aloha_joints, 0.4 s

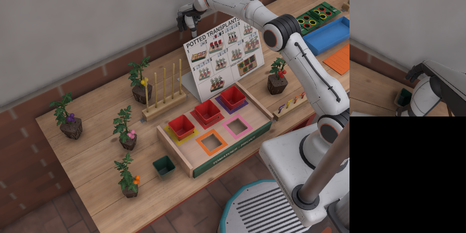R joints -13 60 50 -20 47 2, 872 184 947, -11 -1 -99, 99 5 -11, 95, tips 21 9 177, 34 125 178, 9 125 178, -14 57 93, -30 55 85. Torso joints 595. Base. Camera -331 732 2119, 54 -21 -82, -37 -93 0
[-0.220, 1.052, 0.867, -0.351, 0.815, 0.032, 0.69, 0.021, 0.009, 0.177, 0.034, 0.125, 0.178, 0.009, 0.125, 0.178, -0.014, 0.057, 0.093, -0.030, 0.055, 0.085, 0.595, 0.000, 0.000, 0.000]

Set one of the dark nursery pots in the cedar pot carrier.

[-0.175, 1.123, 0.855, -0.313, 0.743, 0.015, 0.69, 0.021, 0.009, 0.177, 0.034, 0.125, 0.178, 0.009, 0.124, 0.178, -0.014, 0.056, 0.093, -0.030, 0.055, 0.085, 0.595, 0.000, 0.000, 0.000]
